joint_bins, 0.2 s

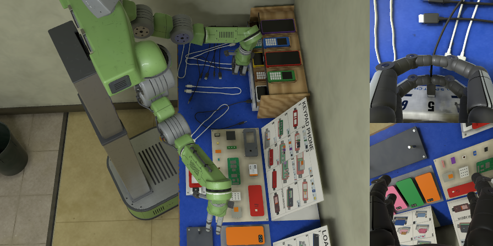R joints 88 -21 85 49 61 -149 -72, 98 -601 1007, 0 0 -100, 70 71 0, 126, tips 18 -74 147, 18 74 147, -18 74 147, -18 -74 147. L joints -23 39 15 27 144 113 48, 542 -6 834, -20 6 -98, 46 89 -4, 0, tips 18 6 129, 18 -5 129, -18 -7 131, -18 7 131. Torso joints 784. Base. Camera -125 -968 2527, 17 44 -88, 88 -47 -6

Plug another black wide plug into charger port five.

127 129 127 127 127 128 128 255 128 128 128 128 128 128 128 128 128 128 128 128 127 147 111 117 131 118 135 0 128 128 128 128 128 128 128 128 128 128 128 128 128 128 128 128
